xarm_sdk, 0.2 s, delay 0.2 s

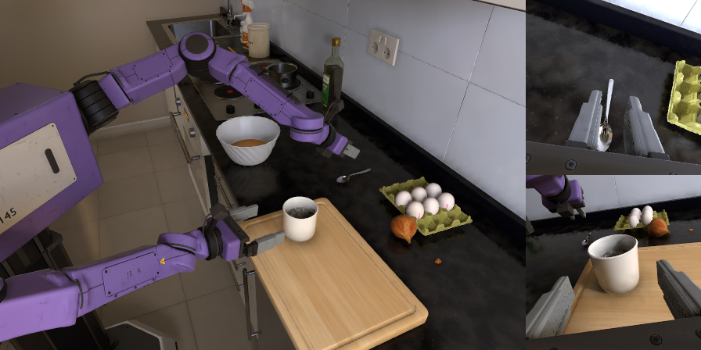R 540 211 107, 52 84 -17, 85 -53 0, 94. L 642 578 111, 43 66 -62, 84 -55 0, 28. Camera 787 -324 671, -34 73 -59, 91 41 -2
right.set_servo_cartesian([539.7, 210.7, 107.3, 179.7, -80.0, 58.4])
right.set_gripper_position(850)
left.set_servo_cartesian([642.0, 578.1, 110.7, -179.8, -52.0, 56.6])
left.set_gripper_position(253)

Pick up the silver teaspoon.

right.set_servo_cartesian([540.0, 211.1, 107.0, 179.8, -80.0, 58.3])
left.set_servo_cartesian([673.0, 622.7, 52.9, -179.9, -52.0, 56.4])
